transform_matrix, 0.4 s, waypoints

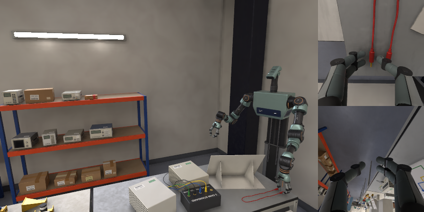R 492 -372 231, 38 -12 -92, 2 99 -12, 25, tips 0 -22 146, 12 20 147, -12 20 147. L 578 359 27, 0 0 -100, -32 -95 0, 24, tips 0 21 145, 12 -20 147, -12 -20 146. Base. Camera 2036 884 939, -56 -81 -19, -82 57 -2
right matrix: -0.923 0.023 0.383 0.492 -0.026 0.992 -0.121 -0.372 -0.383 -0.122 -0.916 0.231; gripper: 0.025; thumb: 0.000 -0.022 0.146; index: 0.012 0.020 0.147; middle: -0.012 0.020 0.147
left matrix: 0.949 -0.315 -0.004 0.578 -0.315 -0.949 0.002 0.359 -0.004 -0.001 -1.000 0.027; gripper: 0.024; thumb: 0.000 0.021 0.145; index: 0.012 -0.020 0.147; middle: -0.012 -0.020 0.146
base: 0.000 0.000 0.000

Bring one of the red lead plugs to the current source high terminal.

right matrix: -0.923 0.023 0.383 0.491 -0.026 0.992 -0.122 -0.372 -0.383 -0.123 -0.915 0.231
left matrix: 0.949 -0.315 0.000 0.577 -0.315 -0.949 0.003 0.359 -0.001 -0.003 -1.000 0.015; gripper: 0.025; thumb: 0.000 0.022 0.145; index: 0.012 -0.020 0.146
